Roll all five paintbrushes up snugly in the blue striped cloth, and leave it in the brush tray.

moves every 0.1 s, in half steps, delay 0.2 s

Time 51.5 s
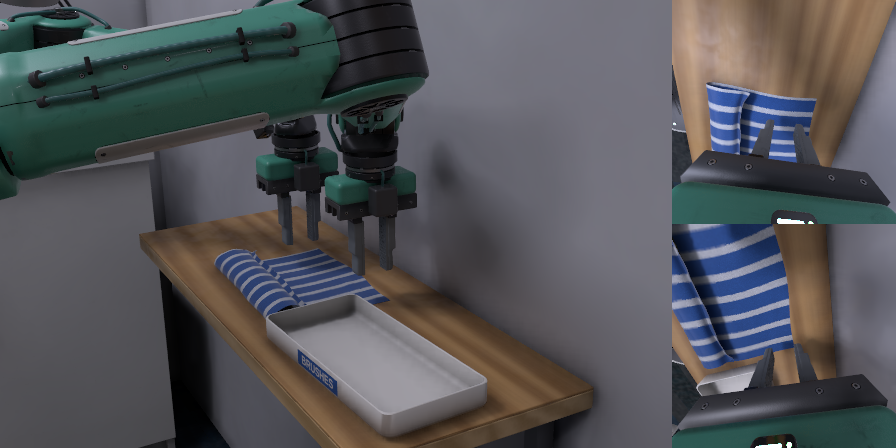C519 R510611525500600500591500542030e504526437 L488612561500600500591500542029e399543578

R498516504 L510518505
hold
R499498499
R499498499
L499500499
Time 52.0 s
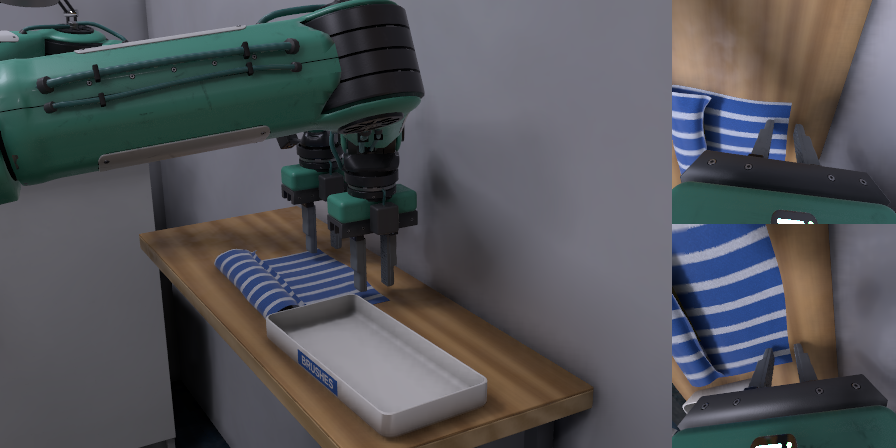C519 R510617526500600500591500542030e504529439 L493616564500600500591500542029e401546576

R499506501 L497506500
R499512501 L496512498
R497514500 L496514498
R497512500 L497512497
R497510500 L499510499
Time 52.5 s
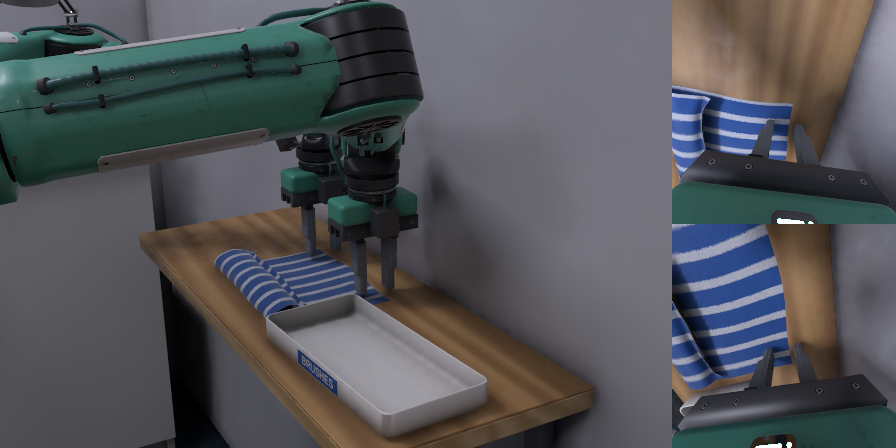C519 R510619527500600500591500542030e504531439 L493618564500600500591500542029e401547575

R499508499 L499508499
hold
R499506499
L499506499
R499506499500500500494 L497506500500500500494
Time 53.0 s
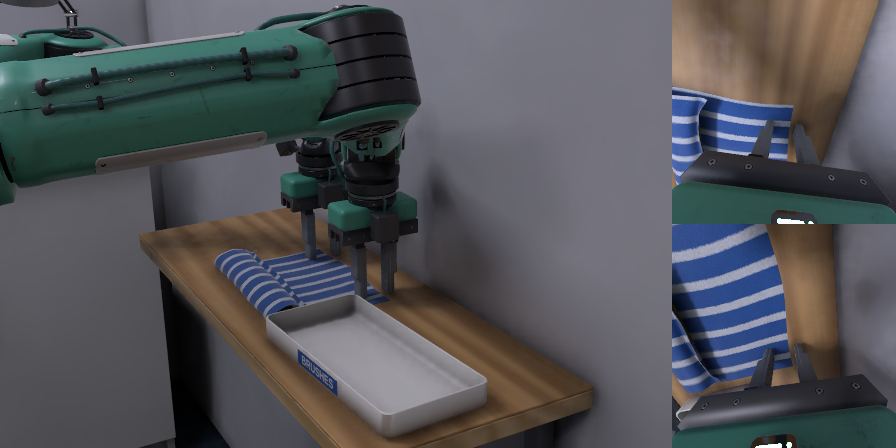C519 R510620527500600500591500542030e504531439 L493619564500600500591500542029e402548575

R496504498 L494504497
R494504497500500500494 L493504495500500500494
R490504495 L492504497
R490504495500500500494 L490504495500500500494
R490502495 L489504497
R492502494499500499497 L490504495500500500497
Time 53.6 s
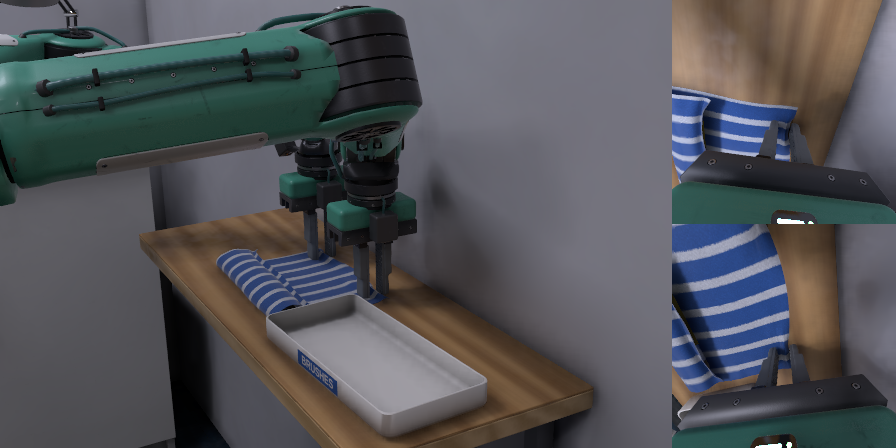C519 R509620526500600500591500542012e504531439 L492619563500600500591500542011e401548576

R492502494 L490504495
R492504494500500500495 L490504495500500500495
R490504495 L490504495
R490502495 L490504495
R493502495 L492504497
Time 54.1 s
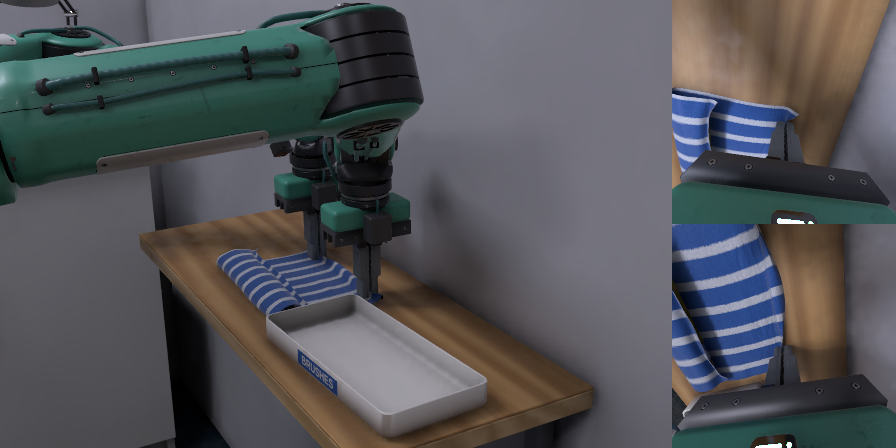C519 R507620525500600500591500542002e504531438 L490619563500600500591500542002e399547577

hold
hold
R493484495502502493500 L489484494503500494500
R486462494505502487500 L482464489506500489500
R476440492508500482500 L476442486506502483500
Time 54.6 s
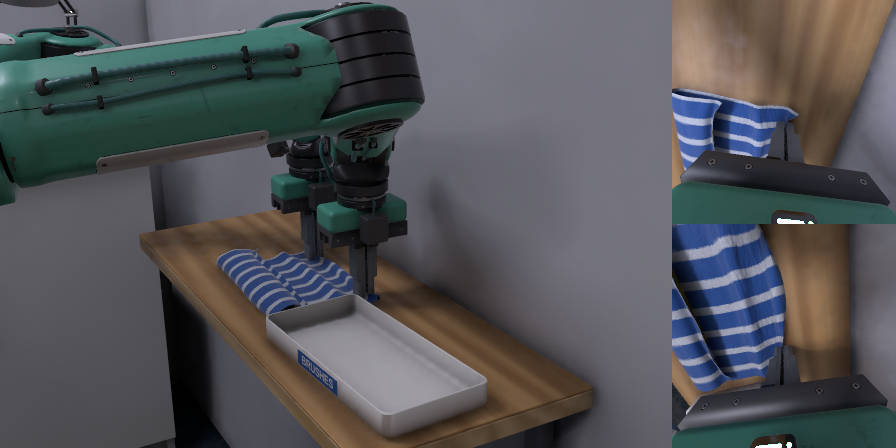C519 R506620525500600500591500542002e504529437 L489619562500600500591500542002e398547579

R469432487509500481500 L469434485508500482500
R461430481511500479500 L461432481508500479500e452460539
R454432477511500479500 L454436477509500478500e445460537
R443438474509500478500 L446440474511500479500e446466533
R435446470508500479500 L436448469509500481500e442468532
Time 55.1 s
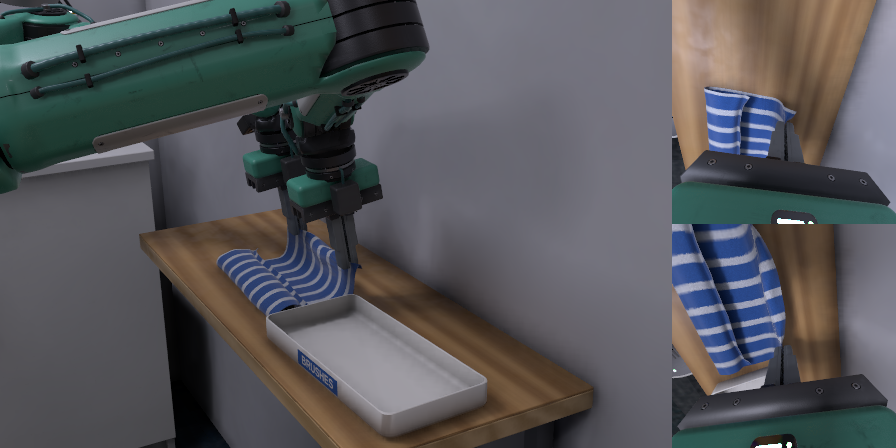C519 R499604522517598508589481541002e503515430 L482604558517598508589481541002e385536589

R426454467509500478500 L428456466509500481500e441474530
R419466463511500479500 L422468463509500481500e439482529
R415486461511500479500e484468521 L418486461511500479500
R415506461509500481500e481482542 L417504460509500481500
R421524464508500482500e482498557 L422522463508502482500
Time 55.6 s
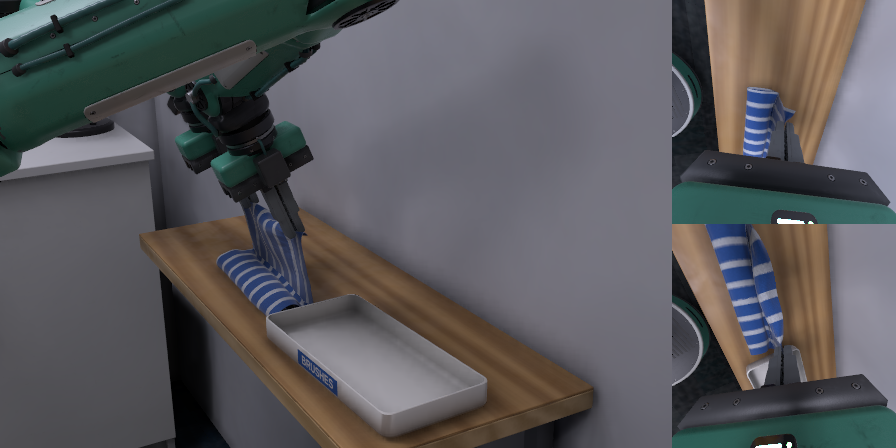C519 R480592513536592517583460538002e500503430 L464593550536592517583460539002e369530597

R429540467508500482500 L430540469508502482500
R443552474508500485500 L444552472508500485500
R456560478505500487500 L457558477505500487500
R471562483503500492500 L472560485
R482560489e496546539 L482558492501500499500
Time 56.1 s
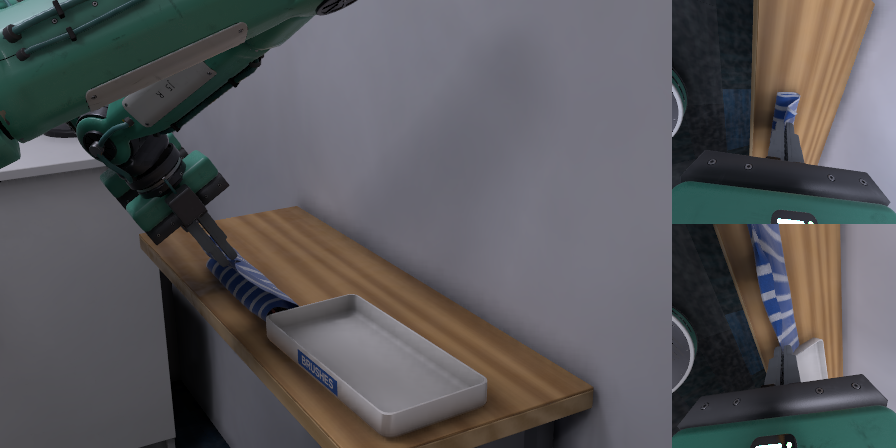C519 R462602505551583523575444535002e496508446 L446602542550583523576444535002e362539600

R493548495e498534524 L493546495
R499534499 L497532497
R501520499 L499518499
R501510499 L499512499
R499504499
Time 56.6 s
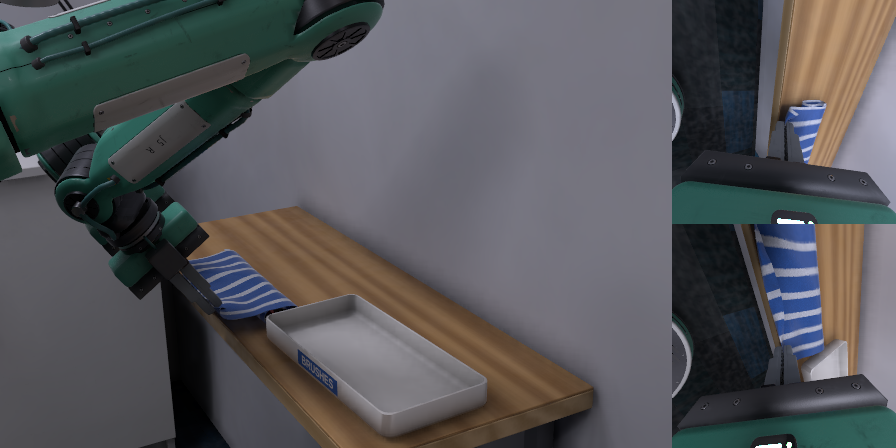C519 R459615504553582524574442535002e496516453 L443614541552582524575443534002e362546600

R499500499500500500510 L499500499501500499510
R499498499500500500508 L499498499501500499508
L499498499500500500500
hold
R497498497500500503540 L499496499499500501500
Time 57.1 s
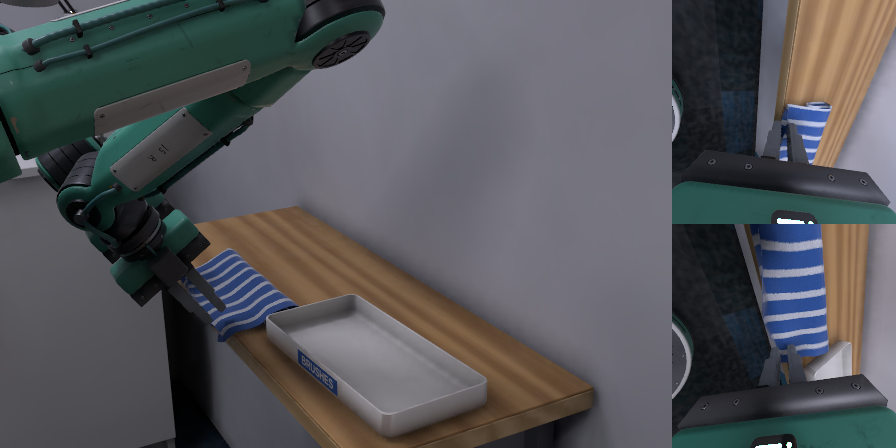C519 R459616504553582524574442535012e496517453 L443615541552582524574443534009e362547600

R486492491497500511540 L485492495495500510500
R476482489489500521540 L470484497491500519500
R487470501485500528528 L472470517489500526500
R504462519485500531500 L481460539487500531500
R514462530485500533500 L491454555486498532500
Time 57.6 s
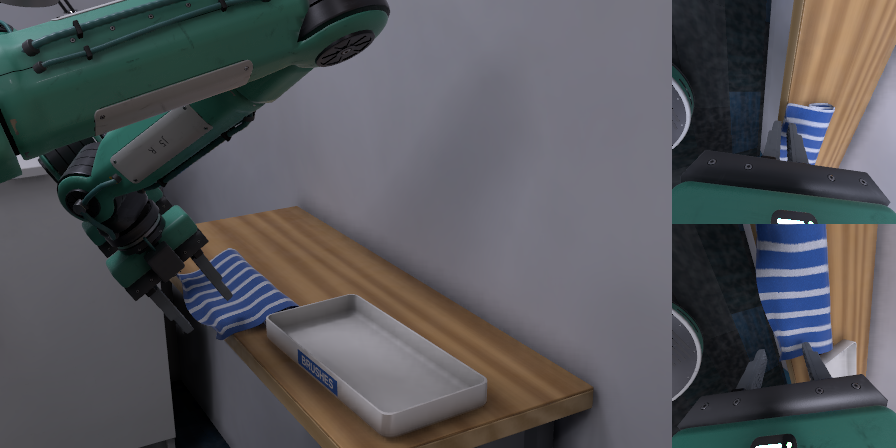C519 R456614503544588519580452537069e497514447 L439613541544588520580452536009e359542601

R518468538486500532500 L492452562483498532500
R521480552489500529500e506504489 L499452572485500531500
R524492565489500526500 L507454581486500526500
R527500573489500524500 L511458585489500524500
R528504572489500521500 L511462583489500524500
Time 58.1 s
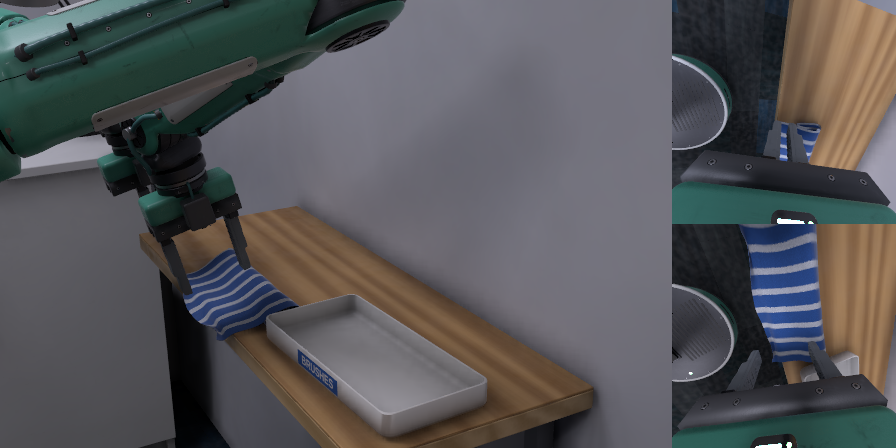C519 R461606513517598508589481541070e500513441 L438601557517598508589481541009e351531603

R524504562492500518500 L510466567491500519500
R517504545495500513500 L508476547495500513500
R508500523498500507500 L503488521498500507500
L500494506
hold
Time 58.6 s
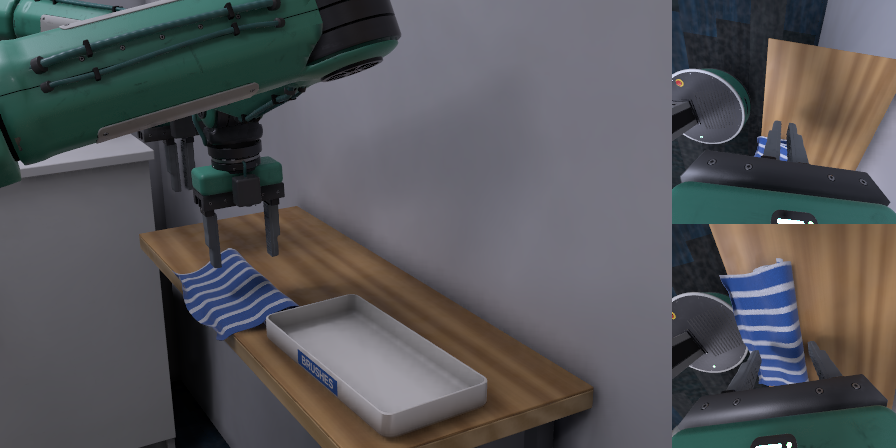C519 R467607530501600500591500542070e499520448 L440594575501600500591500542009e352529603

R500498497
hold
hold
R500500497 L502498496
hold
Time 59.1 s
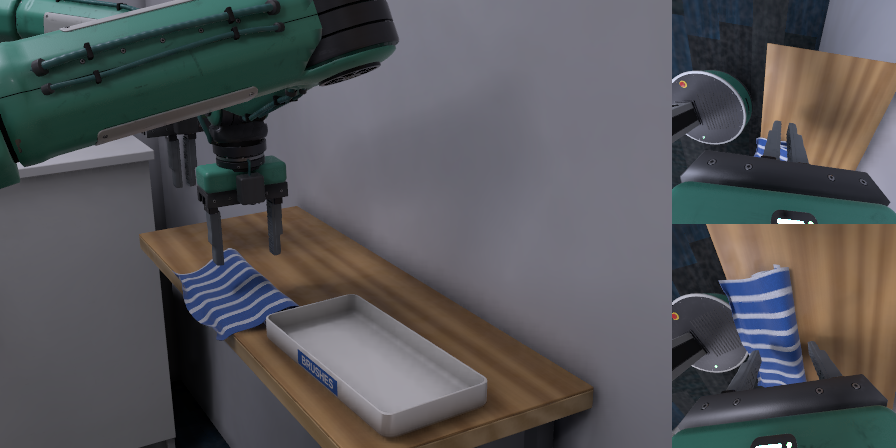C519 R467607530500600500591500542070e499520448 L440593575500600500591500542009e352529603

R502498496
L500500497
hold
hold
R500516500
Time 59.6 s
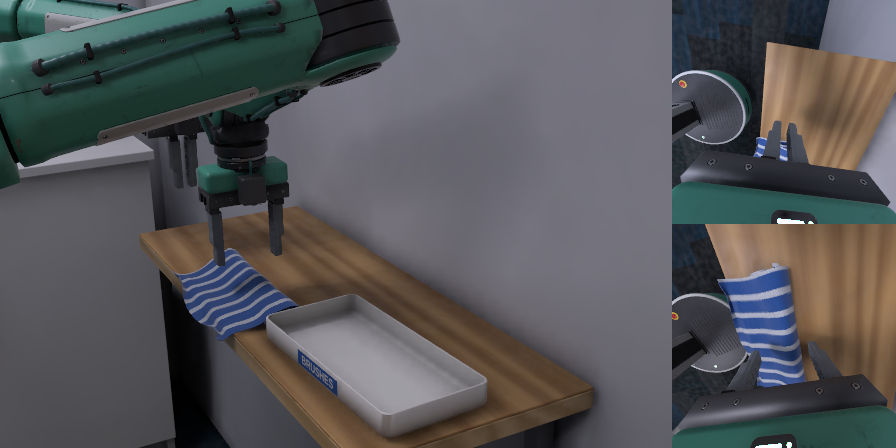C519 R468607530500600500591500542070e499520447 L441594575500600500591500542009e352529603

R500532500
R500540500 L499498499
R500538500
R501534499
R500530497
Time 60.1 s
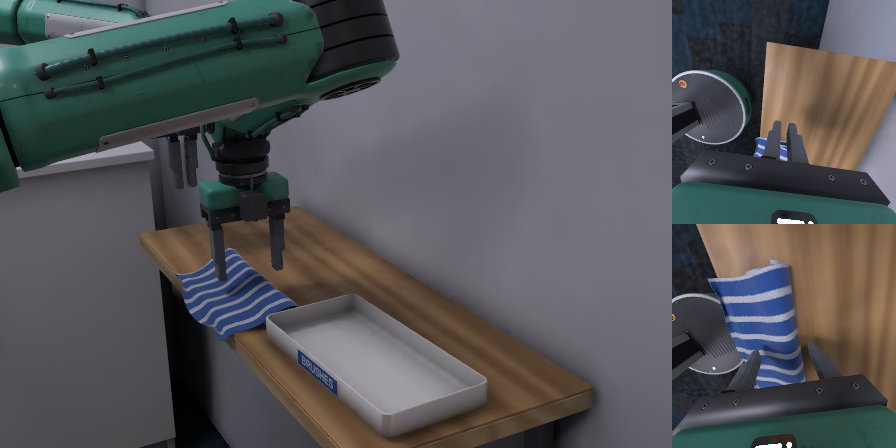C519 R468615530500600500591500542070e499525449 L441594575500600500591500542009e352529603

R499518499
hold
hold
R500498497500500500486
hold
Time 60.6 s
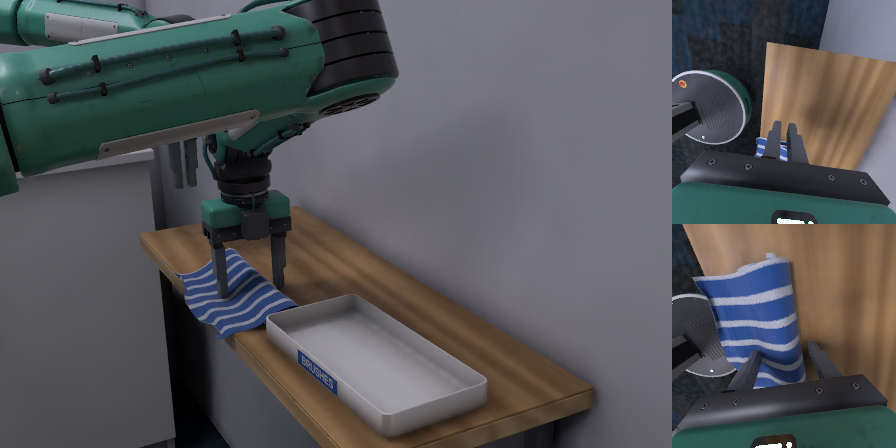C519 R468619530500600500591500542070e499528450 L440593575500600500591500542009e352529603

hold
hold
R497498497500500500487
hold
R499498499500500500497
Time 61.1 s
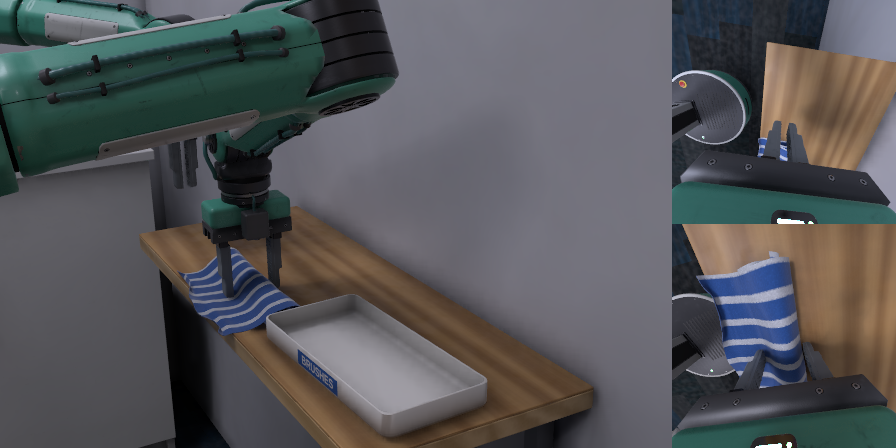C519 R468619530500600500591500542043e499528450 L440593575500600500591500542009e352529603

hold
hold
R500498497500500500490
hold
hold
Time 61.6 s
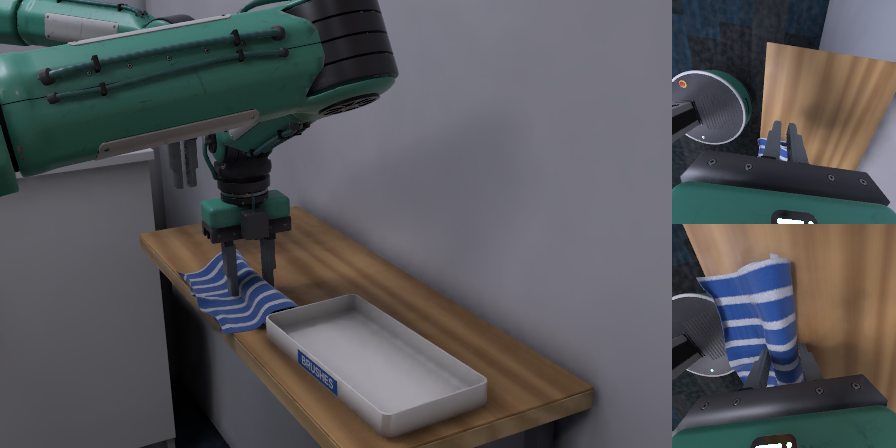C519 R468619530500600500591500542031e499527450 L440593575500600500591500542009e352529603

hold
R499500499500500500491
hold
hold
R500502497500500500490
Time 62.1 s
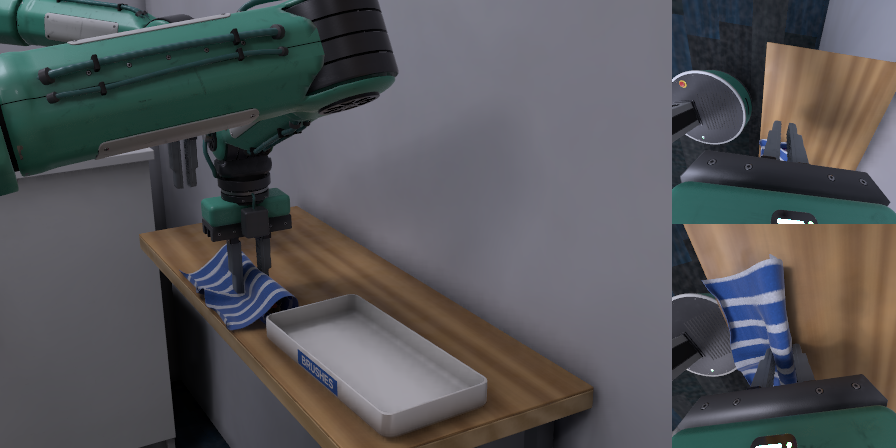C519 R468619530500600500591500542025e499527450 L440593575500600500591500542009e352529603

hold
hold
hold
R497504497501500499490
hold
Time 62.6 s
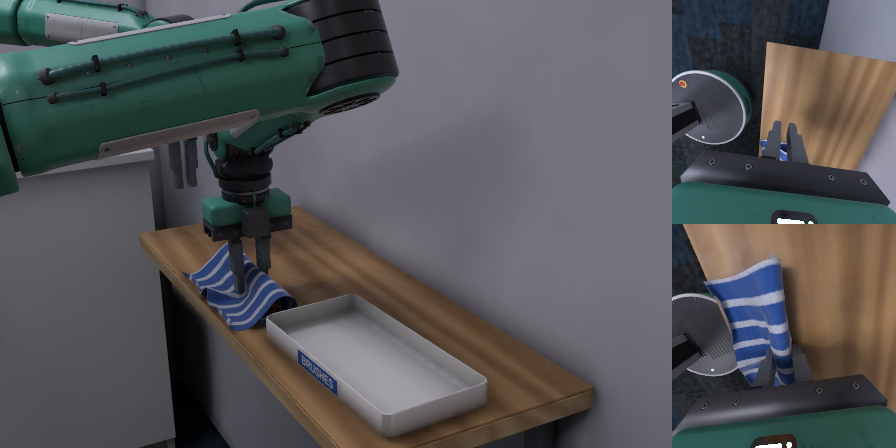C519 R468618530500600500591500542023e499527450 L440593575500600500591500542009e352529603

R499502499
R499500499
R499496499
R499492499
R500486497
R500478497
R499464499e499478496
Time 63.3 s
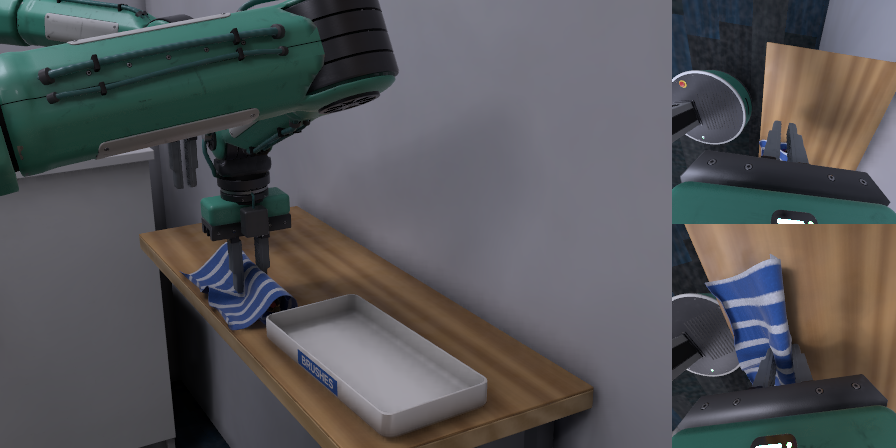C519 R468618530500600500591500542023e499527450 L441594575500600500591500542009e352529603

R499448499e497468494
R502432496 Le504496499
R505422493
R518428478500500497500
R539444453503498492500
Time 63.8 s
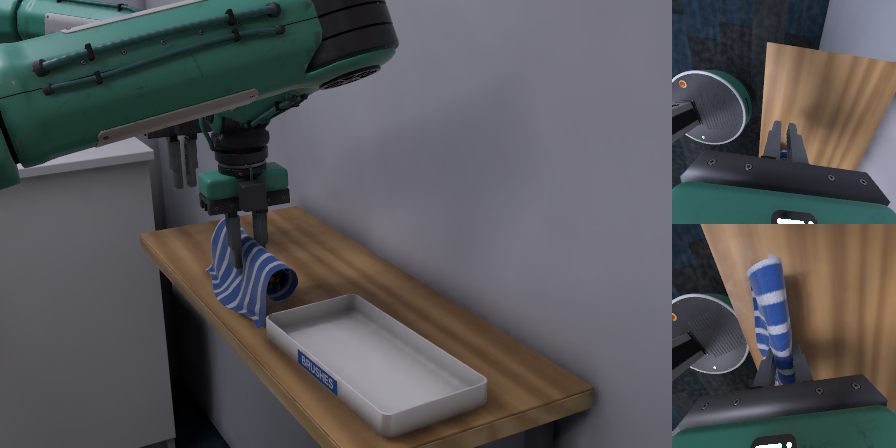C519 R468605530500600500591499542022e499518447 L440593575500600500591500542009e352528603

R559466434508496488500
R570486422508496485500
R573496417508496485500e519490406
R573498419508496485500e515492404
R573498419508496485500e512498401
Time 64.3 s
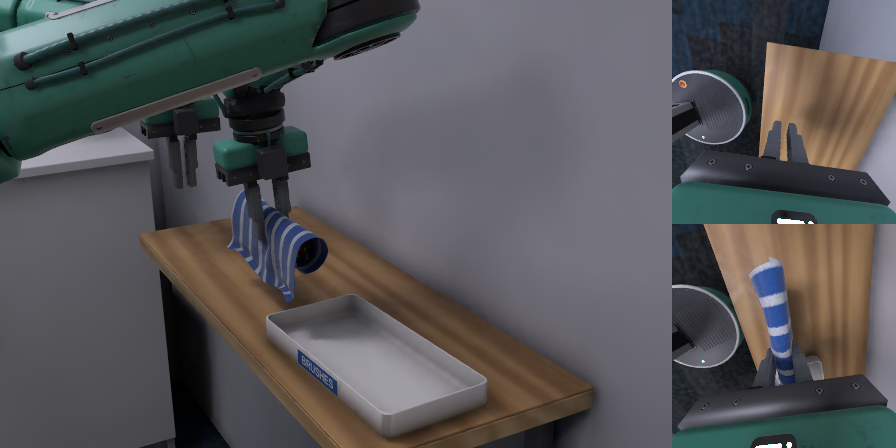C519 R481595515510599505589489544022e504512425 L441593575500600500591500542009e352528603

R571500418506496483500e508504403
R571500418509496483500e503510400
R573498419509496483500e499514395
R571498421508496485500e494518399
R567500425506496486500e490520406
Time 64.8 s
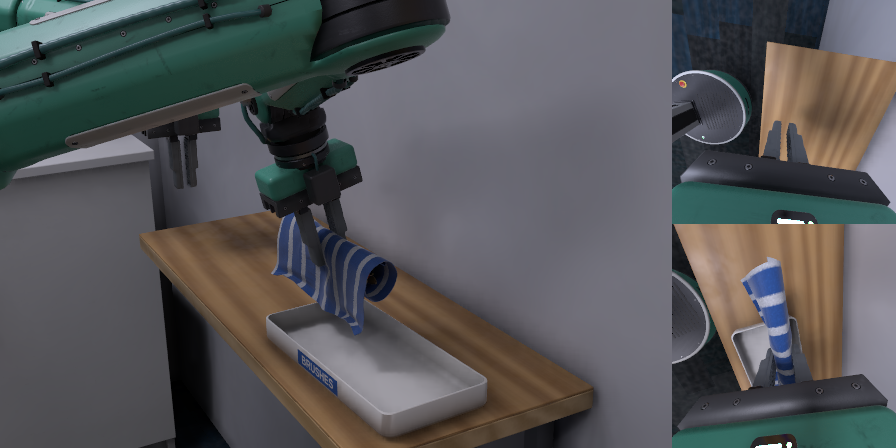C519 R500596494524596513585473546022e505513397 L441594575500600500591500542009e352528603

R552510441508498485500
R528524466508500485500
R509524486505500487500e502528487
R500512497e504520499
hold
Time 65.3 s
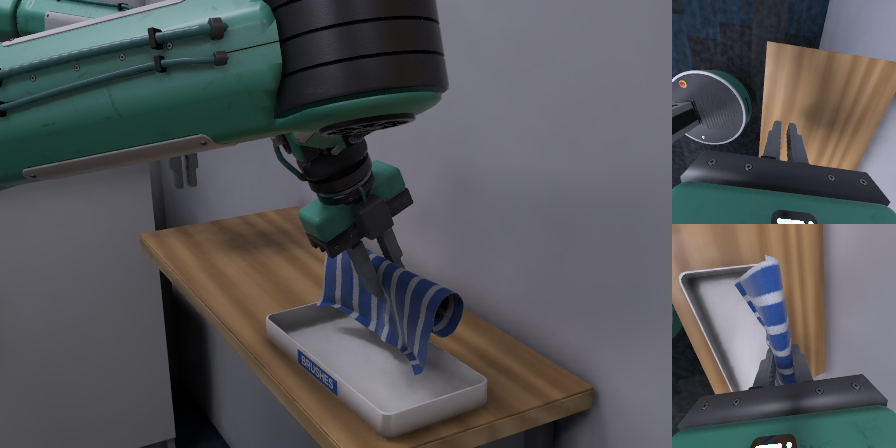C519 R514599479536591520579459545022e503519380 L441593575500600500591500542009e352528603

hold
hold
hold
hold
R499498501
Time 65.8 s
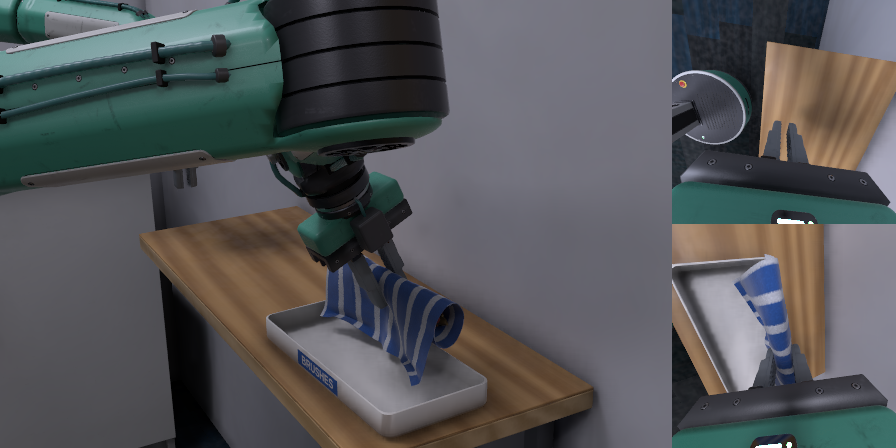C519 R514600479537591521579458545022e503520380 L441593575500600500591500542009e352528603

hold
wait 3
R496514498
R493532495501500501500
R482542489498500507500
R474540483494500511500
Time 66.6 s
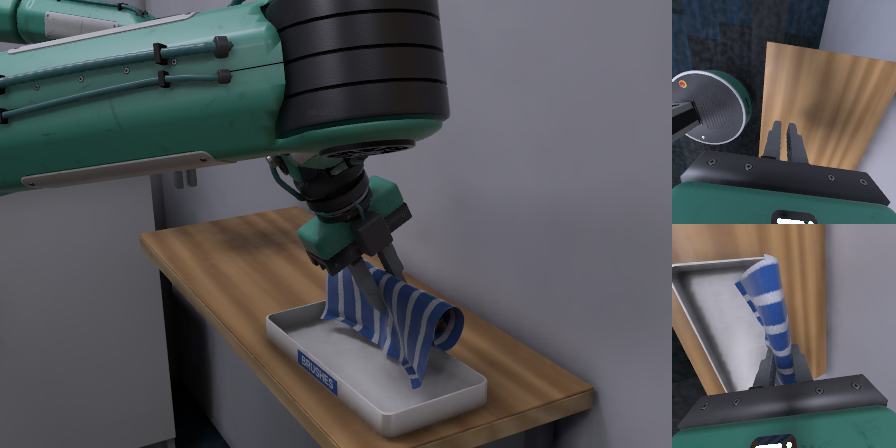C519 R513603479537591521579458545022e503521381 L441593575500600500591500542009e352528603

R464534479489500518500
R460530477485500525500e504500513
R461524479483500529500e504496519
R465518480482498530500
R471514483482500530500
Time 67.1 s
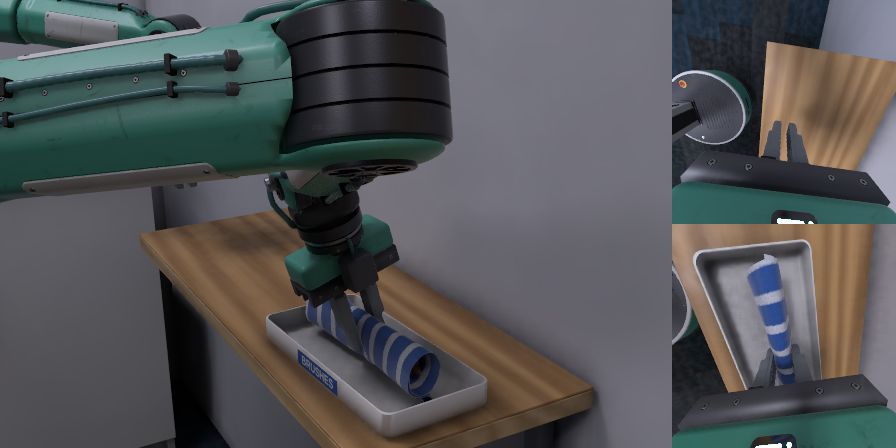C519 R505613474519597511585478548022e504523382 L441593575500600500591500542009e352528603

R478510488483500529500
R488504492489500518500
R494500497497500506510
R500498500500500500506
R503498503500500500512
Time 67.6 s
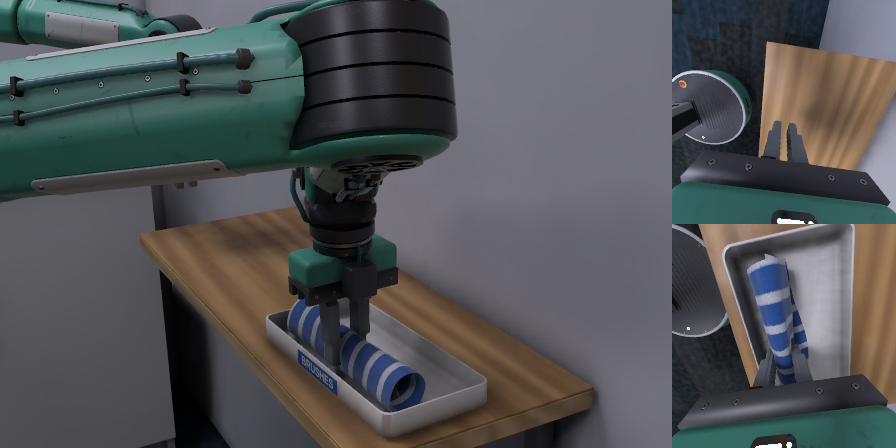C519 R500615472500600500587500550026e505524385 L441593575500600500591500542009e352528603

R507498505
R508498506500500500511
R508498506
R507496505
R506496503
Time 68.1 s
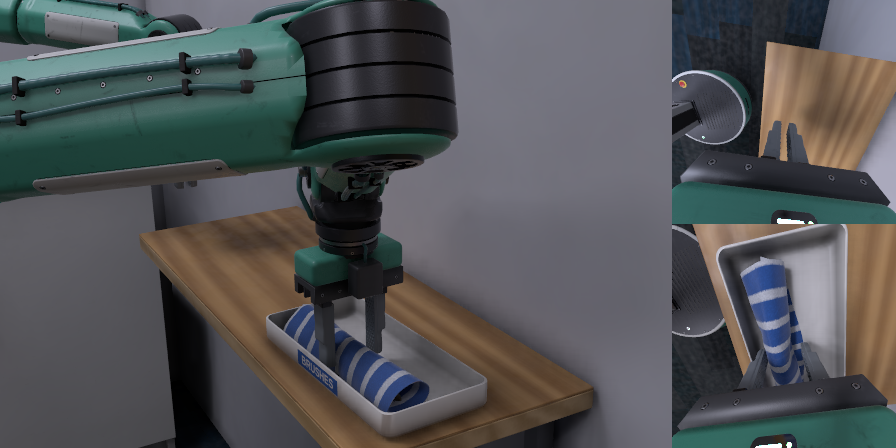C519 R502615473500600500587500550049e505524387 L441593575500600500591500542009e352528603

R503494500501500499507
R500480500
R499460499
R495448494e493474490
R491446484e491474481
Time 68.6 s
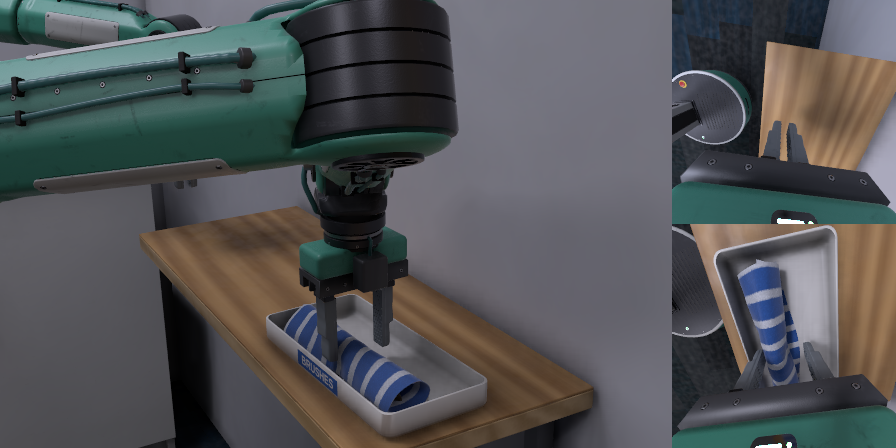C519 R503611473500600501587499550056e505523385 L441593575500600500591500542009e352528603

R483446464e486484461
R475448444
R466448428
R464450419
R464452419
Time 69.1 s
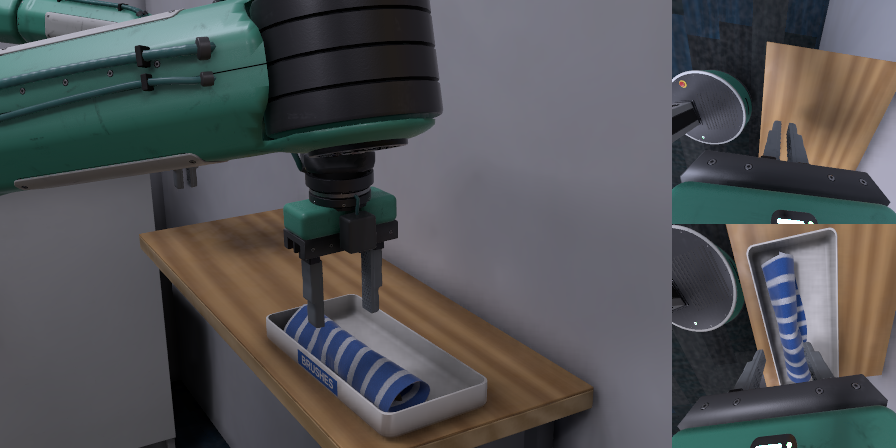C519 R498598462500600501587499550056e500519371 L441593575500600500591500542009e352528603

R465454424
R471462439
R478472455
R487486477
R495494491
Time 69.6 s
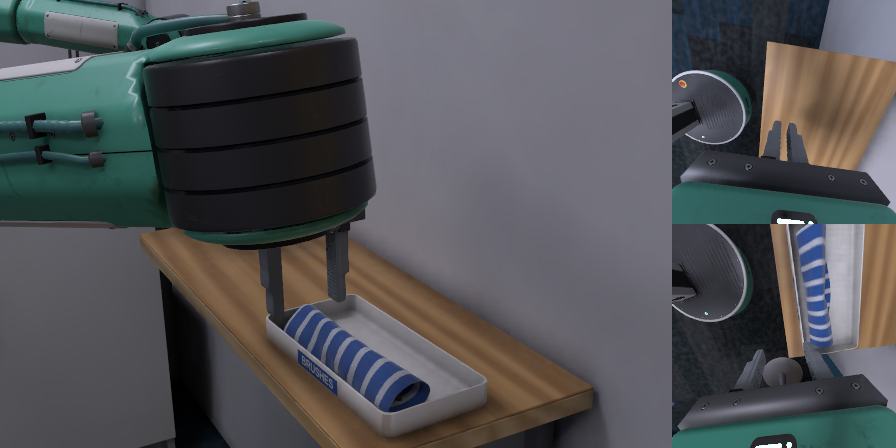C519 R490587445500600501587499550056e490525351 L441593575500600500591500542009e352528602

hold
hold
hold
hold
hold
